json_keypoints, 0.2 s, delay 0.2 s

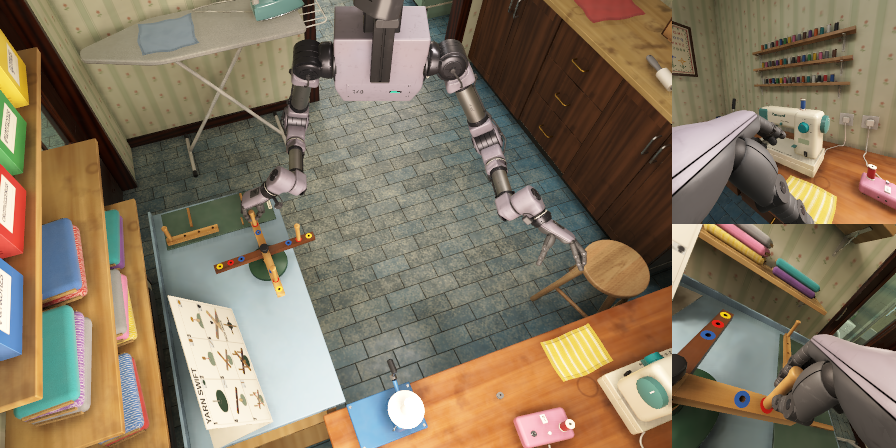R 319 -448 135, 9 -11 -99, 9 -99 12, 6, tips 15 34 124, 21 58 126, 5 53 125, -12 43 56, -28 40 51. L 589 558 294, 70 5 -71, -29 -89 -34, 96, tips 15 12 123, 26 -105 124, 5 -106 125, -16 -106 122, -40 -102 103. Base. Camera 1272 -108 1573, -54 -2 -84, -1 100 -1
{"right": {"points": [307.7, -434.8, 254.0, 317.4, -435.0, 133.7, 319.7, -460.7, 136.7], "thumb": [14.6, 34.3, 123.6], "index": [21.4, 57.5, 125.6], "middle": [5.0, 53.2, 124.7], "ring": [-11.8, 43.2, 56.0], "little": [-27.8, 40.4, 51.1]}, "left": {"points": [505.3, 552.7, 379.3, 572.6, 506.6, 273.8, 606.2, 610.1, 313.8], "thumb": [15.0, 12.0, 123.1], "index": [25.9, -105.4, 124.4], "middle": [5.0, -106.2, 125.3], "ring": [-16.1, -106.4, 121.7], "little": [-39.7, -102.0, 103.2]}, "base": [0.0, 0.0, 0.000]}

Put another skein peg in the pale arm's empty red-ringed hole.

{"right": {"points": [308.2, -434.0, 241.3, 317.9, -437.2, 121.3, 319.7, -457.0, 123.6], "thumb": [18.7, 62.8, 110.9], "index": [19.3, 38.5, 117.6], "middle": [5.0, 42.1, 118.8], "ring": [-11.7, 43.3, 56.0], "little": [-27.6, 40.5, 51.1]}, "left": {"points": [505.5, 553.3, 379.7, 572.7, 507.2, 274.2, 606.4, 610.8, 314.3]}}
